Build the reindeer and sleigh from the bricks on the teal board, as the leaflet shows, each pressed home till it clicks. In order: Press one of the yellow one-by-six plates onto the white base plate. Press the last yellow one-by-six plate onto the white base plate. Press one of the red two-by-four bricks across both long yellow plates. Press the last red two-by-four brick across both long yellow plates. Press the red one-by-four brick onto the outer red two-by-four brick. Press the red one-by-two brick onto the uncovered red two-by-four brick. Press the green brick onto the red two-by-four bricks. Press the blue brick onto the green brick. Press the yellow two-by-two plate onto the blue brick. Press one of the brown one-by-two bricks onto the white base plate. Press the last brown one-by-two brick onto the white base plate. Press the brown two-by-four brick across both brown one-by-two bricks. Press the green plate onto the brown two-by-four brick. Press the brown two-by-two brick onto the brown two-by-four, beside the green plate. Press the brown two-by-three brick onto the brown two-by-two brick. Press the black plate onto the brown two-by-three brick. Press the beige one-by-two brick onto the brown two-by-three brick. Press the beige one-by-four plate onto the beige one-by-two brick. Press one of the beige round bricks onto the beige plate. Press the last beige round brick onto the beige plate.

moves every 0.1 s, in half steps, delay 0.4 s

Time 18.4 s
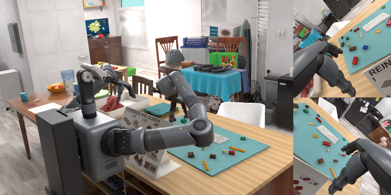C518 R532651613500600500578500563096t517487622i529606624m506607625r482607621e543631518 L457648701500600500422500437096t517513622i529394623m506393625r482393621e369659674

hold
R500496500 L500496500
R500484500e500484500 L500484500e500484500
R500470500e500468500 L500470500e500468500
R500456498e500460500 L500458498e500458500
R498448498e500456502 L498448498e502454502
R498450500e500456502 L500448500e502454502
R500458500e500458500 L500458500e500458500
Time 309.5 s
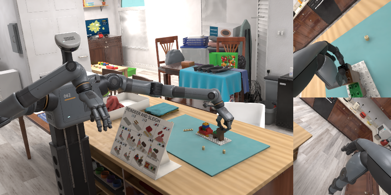C518 R444622537500600500563500422096t517487622i529606623m506607625r482607621e349602526 L602700672493599512432487572003t516469608i525444609m506455563r486457556e503637698

Lt499500500i500501500
L500500500t500501500i500499500
L500498500t500502500i500498500
L500484500496500498500t500503500i500497500
L495468506494498495500t500504500i500497500
L477468528492486495500t501507499i501490500m500501505r500502504
L457478550492476495500t501510500i501486500m500500506r500501505
L442488563492470495500t501511500i502485500m500500506r500500506e428490602
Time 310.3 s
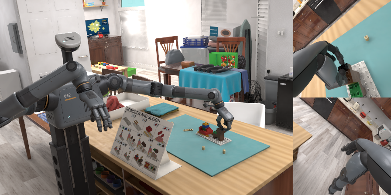C518 R444622537500600500563500422096t517487622i529606623m506607625r482607621e349602526 L602699672493599511432487572005t516471608i525443609m506455563r486457556e503637698

L435494570492466495500t500506500m500500506r500501506e415500594
L435500574492464495500m500501505r500501505
L435504574494464495500
L435508574496464496500m500500502
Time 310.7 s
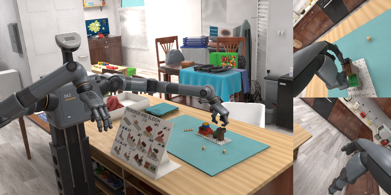C518 R445622537500600501563500423096t517487622i529606623m506607625r482607621e349602526 L595694679496600506423493563020t517480608i526430609m506456568r487459560e496635713

L437508572498464498500r500500501
L435510572500462502500
L435512574500462502500
L435512572500464500500
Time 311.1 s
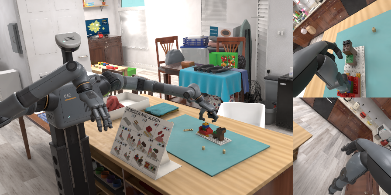C518 R445622537500600501563500423096t517487622i529606623m506607625r482607621e349602526 L581694695500600500409500540027t517484608i527424609m506456574r487460566e476635731

L435514572502464500500e419538504
L435514572502464502500e422544494
L435514570500466502500e425550485
L435516570500466502500e428546479
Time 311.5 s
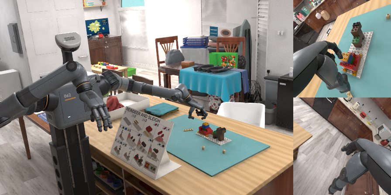C518 R444622537500600501563500422096t517487622i529606623m506607625r482607621e349602526 L566696711500600499401500513027t517484608i527424609m506456575r487460567e458638739

L437518568500464502500e435548470
L435520570500464502500e439542470
L435520568502464500500e442524476
L435522570502464500500e448516479
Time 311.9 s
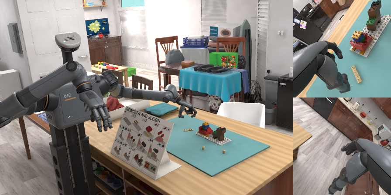C518 R444622537500600500563500422096t517487622i529606623m506607625r482607621e349602526 L550699729500600499402500482027t517484608i527424609m506456575r487460567e436649737

L439522566500466500500e457532464
L448528557500470502500e470536461
L460530542500476502500
L478532524502486500500
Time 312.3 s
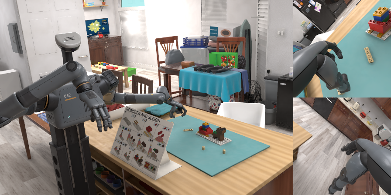C518 R444622537500600500563500422096t517487622i529606623m506607625r482607621e349602526 L536703744501600500410500456027t517484608i527424609m506456575r487460567e423656731

L493528507502496500500
L500518500
L500506500
hold
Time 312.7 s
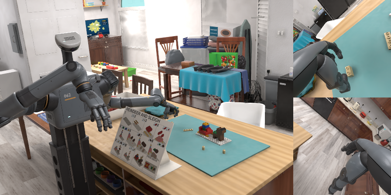C518 R444622537500600500563500423096t517487622i529606623m506607625r482607621e349602526 L527709754500600500420500440027t517484608i527424609m506456575r487460567e417661724

hold
L500518500500502500500
L502534498500504500500
L502536498
L502530500
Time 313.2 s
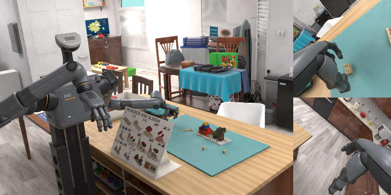C518 R444622537500600500563500422096t517487622i529606623m506607625r482607621e349602526 L527712754500600500420500440027t517484608i527424609m506456575r487460567e418662724

L500518500
L500506500
hold
hold
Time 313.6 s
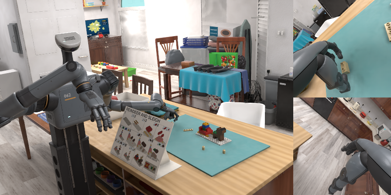C518 R444622537500600500563500422096t517487622i529606623m506607625r482607621e349602526 L527717754500600500419500442027t517484608i527424609m506456575r487460567e418663722

Lt501497500i500502500
Lt500495500i499505500
hold
Lt500496500i500505500
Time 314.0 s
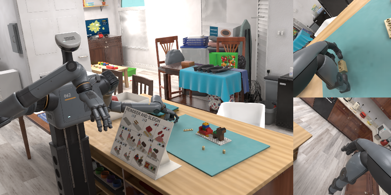C518 R444622537500600500563500422096t517487622i529606623m506607625r482607621e349602526 L527720754500600500419500442027t517484608i527424609m506456575r487460567e419664722

Li499505500
hold
Lt500498500i500505500
L500498500t500501500i500500501
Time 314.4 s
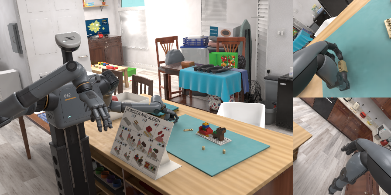C518 R444622537500600500563500422096t517487622i529606623m506607625r482607621e349602526 L527720754500600500419500442021t517479608i526428609m506456575r487460567e419664722

L500486500t501496498i500505498m500500499r500500499
L500474498t501489496i499511494m500500497r500500497
L507458489t502484495i499515492
L518446478500498500500m500500497r500500497
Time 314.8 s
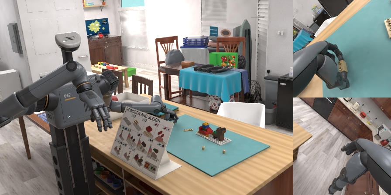C518 R444622537500600500563500422096t517487622i529606623m506607625r482607621e349602526 L527719754500600500419500442017t517478608i526433609m506456575r487460567e419664722

L532438465t502483495i499516493m500500497r500500497
L541432454500496500500m500500497r500500497
L545432448m500500497r500500497
L546436444500496500500e553498513
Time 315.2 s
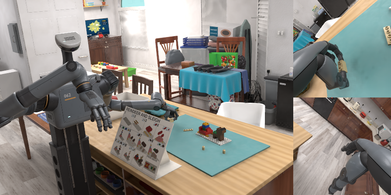C518 R444622537500600500563500422096t517487622i529606623m506607625r482607621e349602526 L529711751500600500419500441014t517476607i526434608m506456572r487460564e419663723

L545442446t503484494i499517491m500500497r500499497
L545448448500498502500
L539460454500496502500m500500497r500499498
L532474461
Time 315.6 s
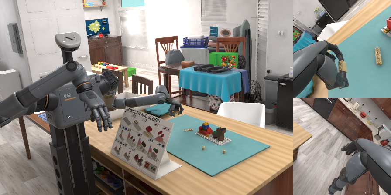C518 R444622537500600500563500422096t517487622i529606623m506607625r482607621e349602526 L537698742500600500420500439014t516475608i526434609m506456568r487460560e426663725

L523490472
L514502483m500499499r500499499
L507506493
hold
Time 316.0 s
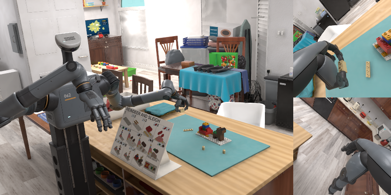C518 R445622537500600500563500422096t517487622i529606623m506607625r482607621e349602526 L547687730500600500422500437014t516475608i526434609m506456565r487458557e441663726

hold
hold
Le496484516
L500498502e492456539
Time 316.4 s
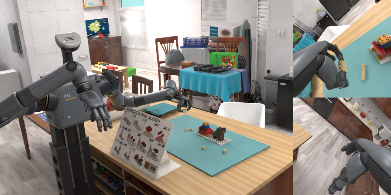C518 R444622537500600500563500422096t517487622i529606623m506607625r482607621e349602526 L549687728500600500422500437014t516475608i526434609m506455564r486457556e443664726

L500498502500498498500e493438552
Le495430550
L500498500e500426544
Le504422541
Le505432533
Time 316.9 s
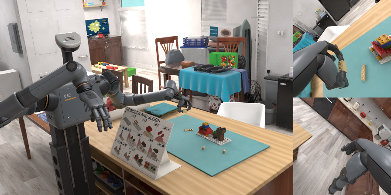C518 R445622537500600501563500422096t517487622i529606623m506607625r482607621e349602526 L549687728500600501422500437014t516475608i526434609m506455564r486457556e442656733

hold
hold
hold
L509492493e509514493
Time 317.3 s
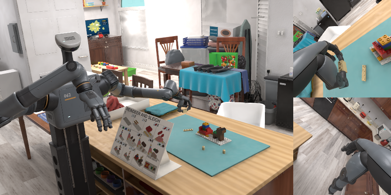C518 R444622537500600500563500423096t517487622i529606623m506607625r482607621e349602526 L549687728500600500423500436014t516475608i526434609m506455564r486457556e442643740

L518484482e521524486
L536484463e544520484
L553490447e568510482
L565498432e583506476
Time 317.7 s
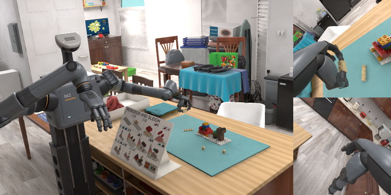C518 R444622537500600500563500422096t517487622i529606623m506607625r482607621e349602526 L549687728500600500423500436014t516475608i526434609m506455564r486457556e443640741

L574502425500498500500e589504468
L576504423e594500461
L574508423500498500500e589498454
L574512421e586498446
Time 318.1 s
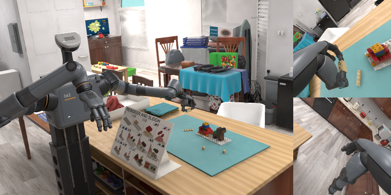C518 R444622537500600500563500422096t517487622i529606623m506607625r482607621e349602526 L557684720500600500423500437014t516475608i526434609m506455564r486457556e452643738

L574514423498498498500e580500439
L571518427498498498500e573502435
L567520430t505484494i499517490
L556522439
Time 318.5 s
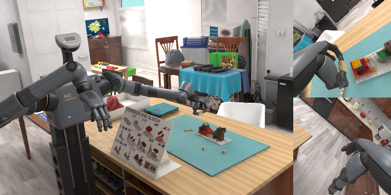C518 R444622537500600500563500422096t517487622i529606623m506607625r482607621e349602526 L575686701499600500424500435014t516475608i526434609m506455564r486457556e478643727

L543524452500500498500
L525528470
L511526485
L503516494
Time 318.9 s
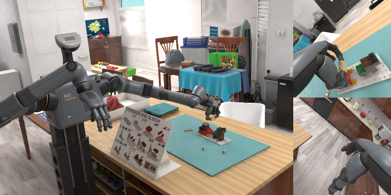C518 R445622537500600500563500422096t517487622i529606623m506607625r482607621e349602526 L589689688499600500425499434014t517475608i526434609m506455564r486457556e490643715

hold
hold
hold
L498504498
